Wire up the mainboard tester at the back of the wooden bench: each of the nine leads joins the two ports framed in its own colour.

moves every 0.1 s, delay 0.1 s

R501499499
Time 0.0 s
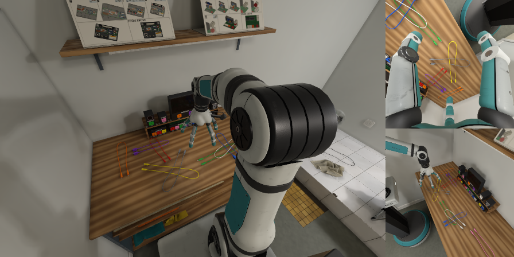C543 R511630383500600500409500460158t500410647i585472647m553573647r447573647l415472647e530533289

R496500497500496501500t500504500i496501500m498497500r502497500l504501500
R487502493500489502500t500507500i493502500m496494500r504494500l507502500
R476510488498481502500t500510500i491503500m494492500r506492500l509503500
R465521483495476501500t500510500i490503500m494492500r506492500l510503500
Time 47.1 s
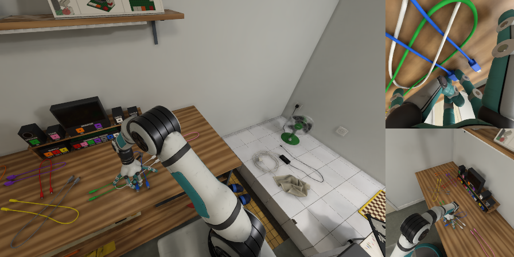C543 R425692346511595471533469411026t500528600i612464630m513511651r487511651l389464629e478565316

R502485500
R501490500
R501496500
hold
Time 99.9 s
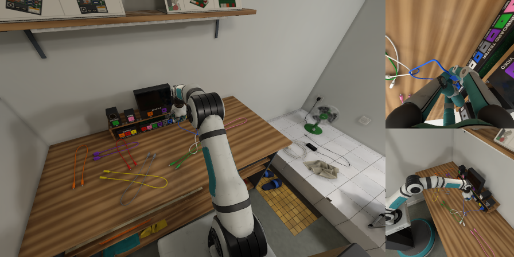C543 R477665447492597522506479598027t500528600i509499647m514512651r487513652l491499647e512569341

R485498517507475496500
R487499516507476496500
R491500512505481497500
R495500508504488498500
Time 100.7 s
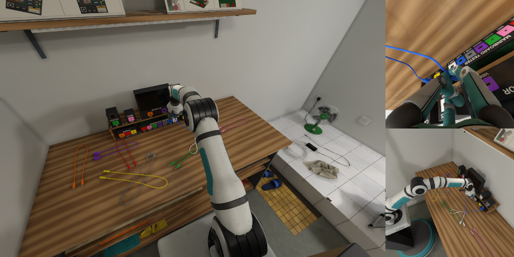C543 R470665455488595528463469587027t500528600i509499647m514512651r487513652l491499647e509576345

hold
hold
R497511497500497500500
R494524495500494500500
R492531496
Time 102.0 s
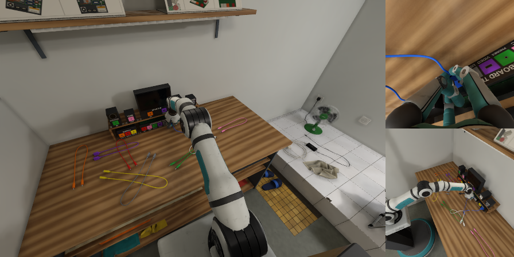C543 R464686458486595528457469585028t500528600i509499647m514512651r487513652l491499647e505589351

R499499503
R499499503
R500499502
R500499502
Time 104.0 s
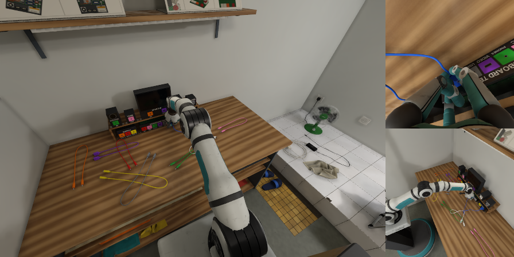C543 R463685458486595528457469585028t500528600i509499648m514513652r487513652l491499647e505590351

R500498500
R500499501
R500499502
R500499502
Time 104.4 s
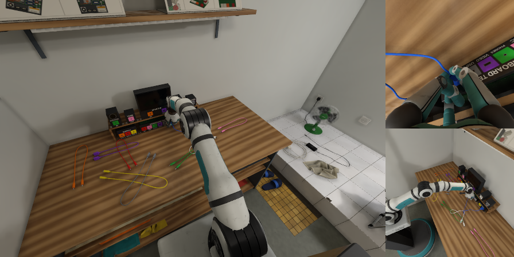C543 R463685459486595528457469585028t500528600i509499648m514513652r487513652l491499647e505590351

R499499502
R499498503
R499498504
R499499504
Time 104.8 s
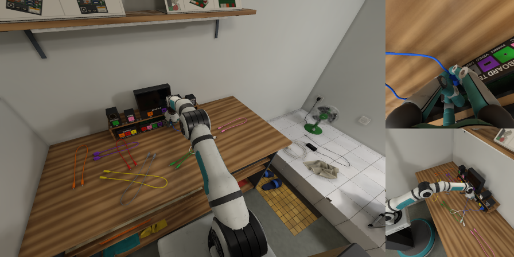C543 R463685460487595527457469585027t500528600i510498648m514512651r487512651l492497647e505592352

hold
hold
R499497503
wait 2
R500498501
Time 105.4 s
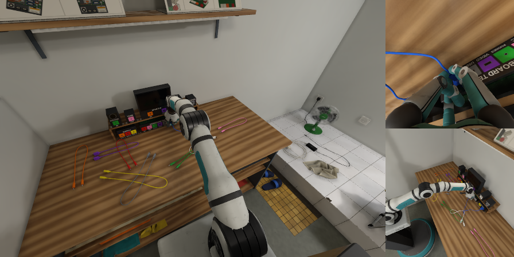C543 R463685460487595527457470585026t500528600i510496648m514511651r487511651l492496647e505593353

R501498498
R502497497
R502498496
R502500497
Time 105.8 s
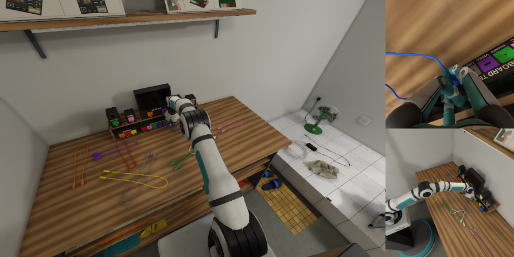C543 R463685459486595528457469585027t500528600i510498648m514512651r487512651l492498647e505591352

R502502497
R501501499
R500499501
R499499502
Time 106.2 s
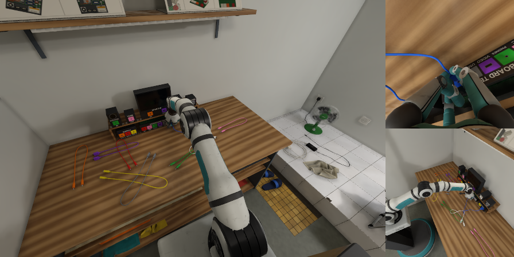C543 R463686459486595528457469585028t500528600i510499648m514513652r487513651l492499647e505590351

R499499502
R500499502
R500499502
R500499502
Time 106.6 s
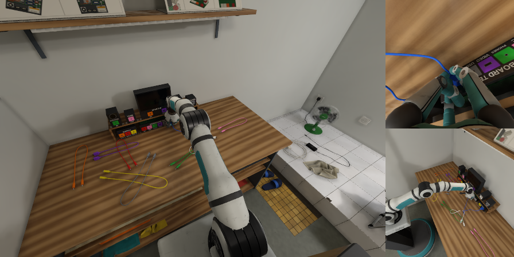C543 R463686460486595528457469585028t500528600i510499648m514513652r487513651l492498647e505592352

R499499503
hold
hold
hold
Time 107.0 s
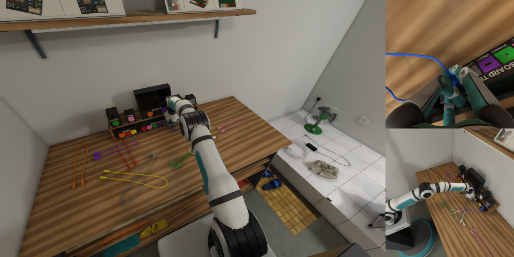C543 R462686460486595527457469585027t500528600i510498648m514512652r487513651l492498647e505594353

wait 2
R500499502
R499499503
R499499504
R498498505
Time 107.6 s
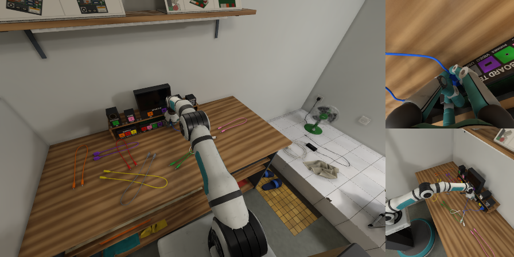C543 R462686461486595527457469585027t500528600i510498648m514512651r487512651l492497647e505594353

R498498505
R498498504
R498498505
R498498506
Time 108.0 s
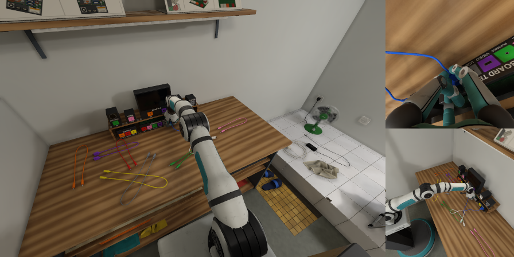C543 R462686462487595527457470585026t500528600i510497648m514511651r487511651l492496647e504596353

R498498506
R498498507i496503497l500504499
R497498507i494505495l500506499
Ri494508494l501510498
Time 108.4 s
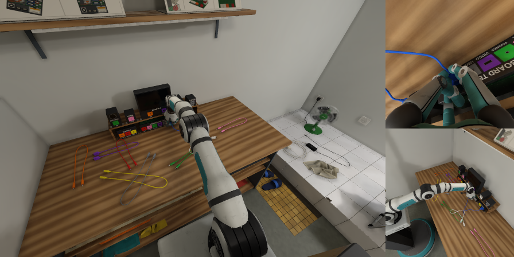C543 R461686463487595527457470585024t500528600i510494649m514509651r487509650l492494647e504599354

Ri493512492l503514496
Ri492516491l505518494
Ri490520490l507521492
hold
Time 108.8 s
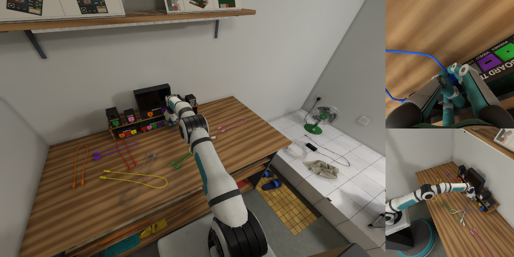C543 R461686463487595527457470585024t500528600i509494646m513508650r487509650l491494648e504599355

R497498505501500501500
R498499504
hold
hold
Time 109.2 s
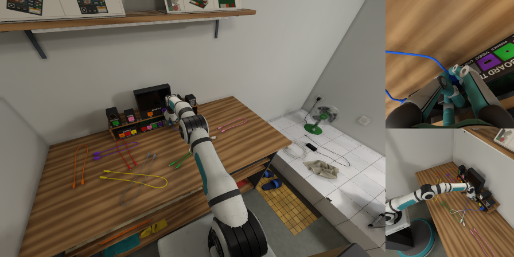C543 R461686463487596526458470586026t500528600i509498646m513511651r486512651l491498647e504600355

R500498502
R501498500
R501498498
R502498497
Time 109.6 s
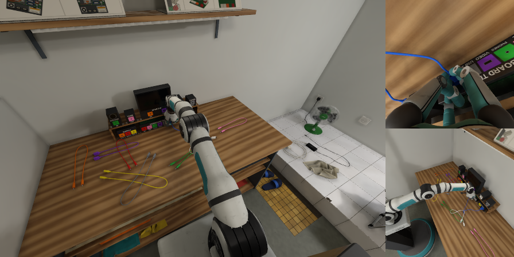C543 R461686463487595527458470585028t500528600i509500646m513512651r486513652l491500647e504598354

R502498496
R503498496
R502498497i500492502l502492500
R502498498i499484503m486490493r515490493l504485500
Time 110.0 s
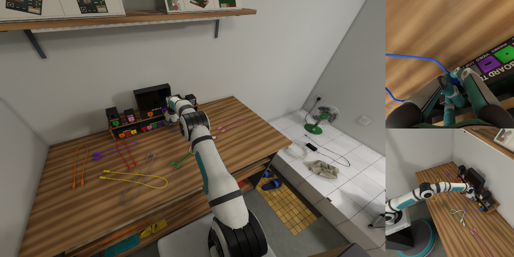C543 R462686461486595528458469585032t500528600i508505644m513517653r486517653l491505646e505594352

R502498498i500480504l504481500
Ri500480503m486492494r514492494l504482500
Ri498486501l505487499
Ri498502499l502500499
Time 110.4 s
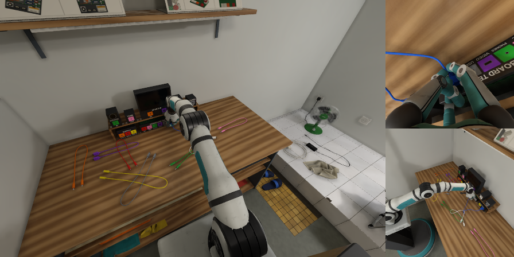C543 R462686461486595528458469585030t500528600i509489649m514515652r487515652l493491647e505594352

Ri514506502m502504500r498504500l487502501
Ri515507502m505511500r494510500l487503501
Ri514504501m505511500r494511500l487501501
Ri507501498m504512499r495511499l493501499
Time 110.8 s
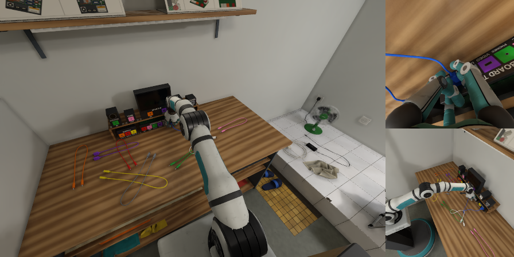C543 R463686460486595527458469585037t500528600i520491651m516520652r484520652l484492648e505594352

Ri502501498m501503498r499503498
Ri498501497m500499497r501498497
Ri498501497m498496496r502496496
Ri498501498
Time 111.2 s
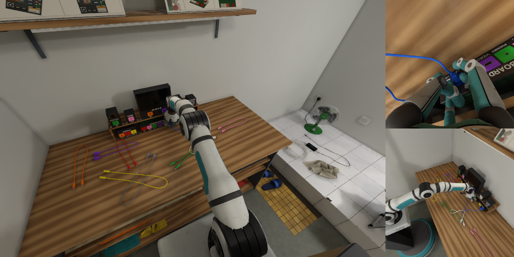C543 R462686460486595527458469585045t500528600i523492649m518526651r482525650l479493646e505594352

Rm499499498r501499498
Rm500500499r500500499
Rm500500499
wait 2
R501494498
R502488496
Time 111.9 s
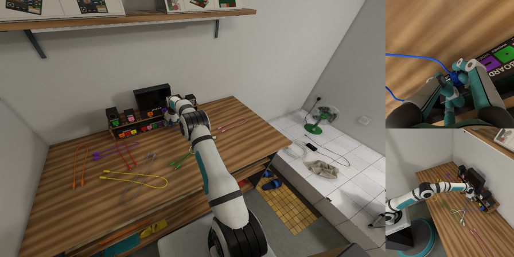C543 R462686460486595527458469585040t500528600i521493647m516523647r483523647l479493646e505594352

R504482493
R505478490
R507473487
R508472484500501500500
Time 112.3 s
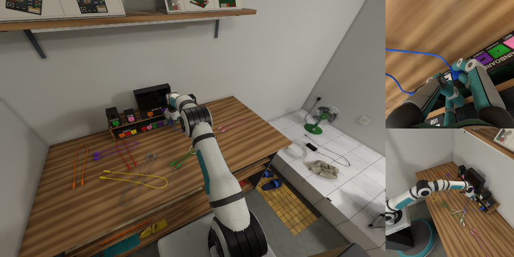C543 R464678457486595528458469585040t500528600i521493647m517523647r483523647l479493646e506587350

R505478481500505499500
R500485477499510499500
R492491468498514498500
R487493459498516498500
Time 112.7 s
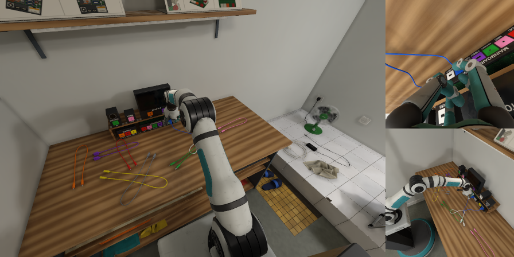C543 R465670448490595528466470589040t500528600i521493647m517523647r483523647l479493646e507574343

R483496452498515498500
R482498449499514498500
R481501449500514498500
R480503450501513498500
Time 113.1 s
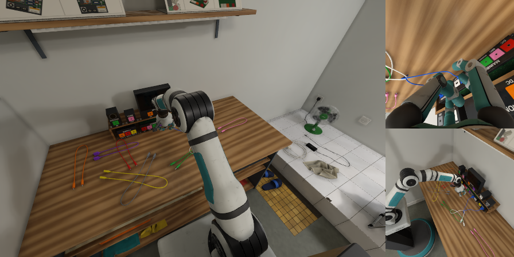C543 R459669431498596528484472595040t500528600i521493647m517523647r483523647l479493646e503563332

R479505450502512499500
R479506450502512500500
R480507451503511500500
R481509453503511501500
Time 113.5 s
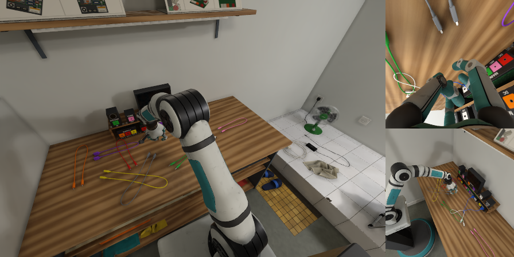C543 R450671409505595531501469595040t500528600i521493647m517523647r483523647l479493646e498556321

R482512457504511502500
R484513463504510502500
R490513475503509502500
R495511487502507502500
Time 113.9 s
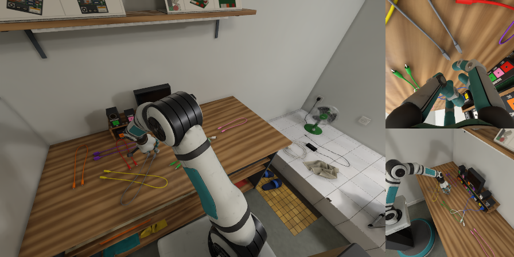C543 R441677390509593536517463591040t500528600i521493647m517523647r483523647l479493646e494554314

R499507495
R500501498500501501500
hold
hold
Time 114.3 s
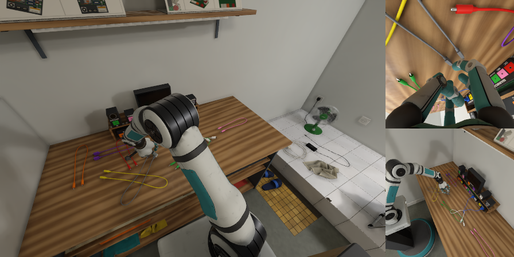C543 R440680387510593536522462590040t500528600i521493647m517523647r483523647l479493646e492555313

hold
hold
R502499500
hold
R502499500
